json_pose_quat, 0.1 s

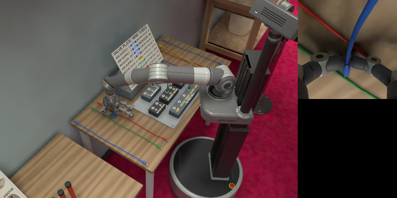R 717 -23 852, -1 4 -100, -99 -13 1, 6, tips 0 -17 158, 30 124 157, 0 13 161, -30 125 157. Base. Camera 412 1178 2344, 4 -67 -74, -100 -6 0
{"arm": {"position": [0.717, -0.023, 0.852], "rotation": [0.013, -0.752, 0.658, 0.019], "gripper": 0.006, "thumb": [0.000, -0.017, 0.158], "index": [0.030, 0.124, 0.157], "middle": [0.000, 0.013, 0.161], "ring": [-0.030, 0.125, 0.157]}, "base": [0.000, 0.000, 0.000]}

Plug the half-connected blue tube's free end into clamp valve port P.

{"arm": {"gripper": 0.000, "thumb": [0.000, -0.013, 0.158], "middle": [0.000, 0.007, 0.160]}}
